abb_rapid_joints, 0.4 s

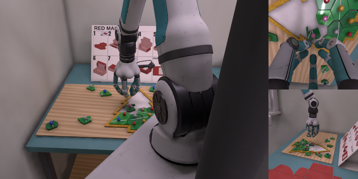R joints 35 26 119 0 34 -116, 430 -262 883, 0 0 -100, 17 99 0, 25, tips 0 -20 147, 19 -6 146, 12 16 146, -12 17 147, -19 -6 146. Torso joints 678. Base. Camera -73 354 1412, 51 -67 -55, -80 -60 0
MoveAbsJ [35.4,26.1,119.2,0.0,34.5,-115.7], vmax, fine, tool0;
g_MoveTo 25.1;
Set_thumb [0.0,-20.3,146.7];
Set_index [19.0,-6.3,146.3];
Set_middle [12.0,16.4,146.3];
Set_ring [-12.4,16.9,147.0];
Set_little [-19.3,-6.4,146.5];
Set_torso [678.3];
Set_base [0.0,0.0,0.0];

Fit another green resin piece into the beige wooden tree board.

MoveAbsJ [36.5,34.1,118.6,0.0,27.3,-116.8], vmax, fine, tool0;
g_MoveTo 20.5;
Set_thumb [0.0,-16.9,146.7];
Set_index [16.5,-5.8,146.3];
Set_middle [10.0,14.4,146.3];
Set_ring [-9.5,13.4,146.0];
Set_little [-16.8,-4.9,146.5];
Set_base [0.0,-0.1,0.0];
